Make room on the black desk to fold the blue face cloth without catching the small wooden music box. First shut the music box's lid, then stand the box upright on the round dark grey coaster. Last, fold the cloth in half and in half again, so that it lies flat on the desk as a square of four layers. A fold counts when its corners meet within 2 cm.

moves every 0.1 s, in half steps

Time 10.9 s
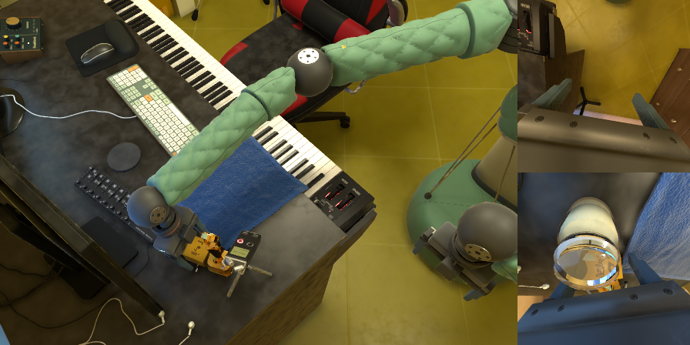C560 R446743333531594486539500592085e522685428 L577702304500600500564500423110e682664236

R503496503500500500460
R503496501500500500460
R504496500500500500460
R504496500500500500460
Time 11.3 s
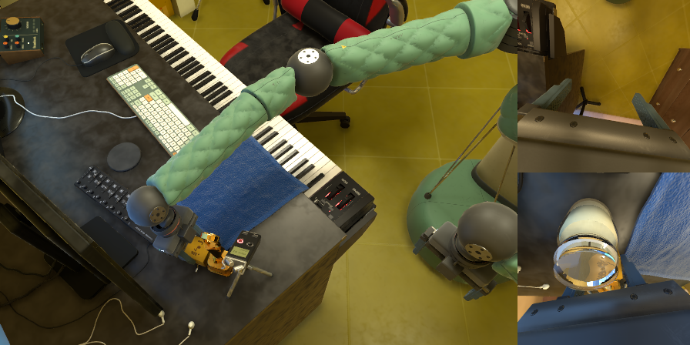C560 R446743334532594486539500592055e522685428 L577702304500600500564500423110e682664236

R504496500501500502460 L503498501
R504496500501500502490
R504496500500500500490
R504496500500500500490
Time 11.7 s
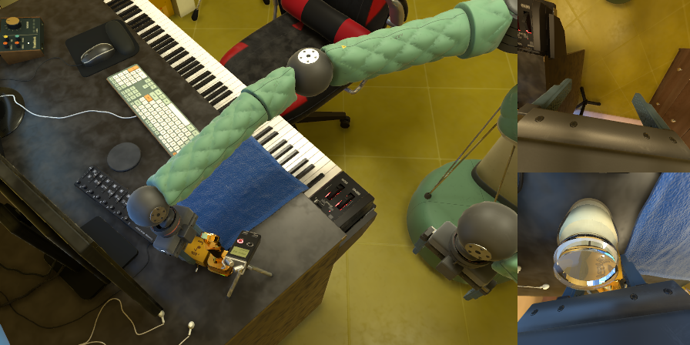C560 R446743333531594486539500592055e522685428 L577702304500600500564500423110e682664236

hold
hold
hold
R505494502493502503500
R504492505484504507500
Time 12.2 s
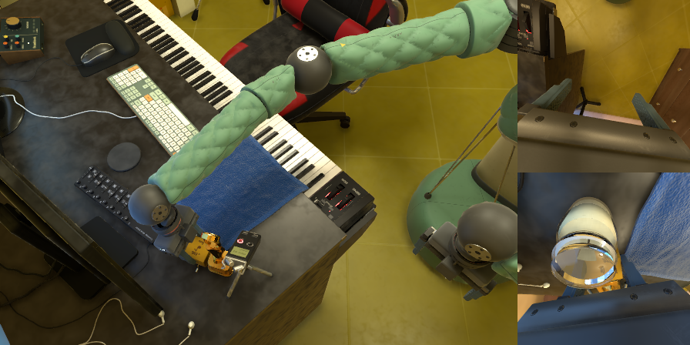C560 R446743334529594483540504592055e522685430 L577702304500600500564500423110e681664236

R504488509474506511500
R507486510471506513500 L503496501
R508484512470512516500
R509484511473518518500e501520585
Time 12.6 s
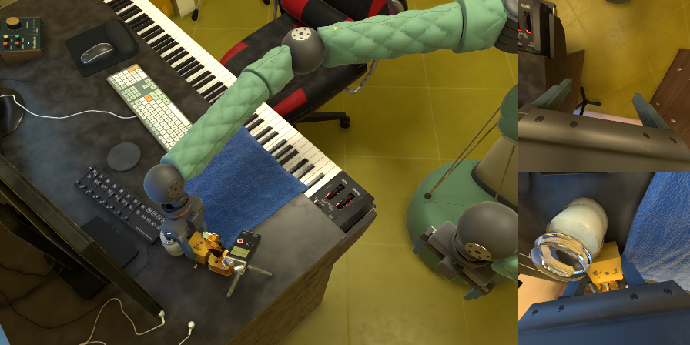C560 R447741336517591463544527586055e520689450 L577702304500600500564500423110e682664236

R510482513473522518500e502516584
R512482512475522518500e505514575
R511486515479526516500e505512566
R510486513484530514500
